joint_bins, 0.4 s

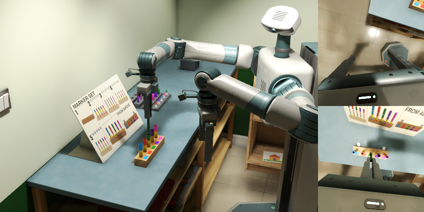R joints 96 9 -85 79 -85 97 -86, 640 33 1002, 0 0 -100, -39 -92 0, 8. L joints 143 74 -123 117 110 -100 41, 445 454 1081, 0 0 -100, 0 -100 0, 128. Torso joints 651. Base. Camera 655 1699 1836, -3 -90 -43, -100 4 0

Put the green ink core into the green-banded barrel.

127 127 127 128 127 127 128 1 128 128 128 128 128 128 128 255 128 128 128 128
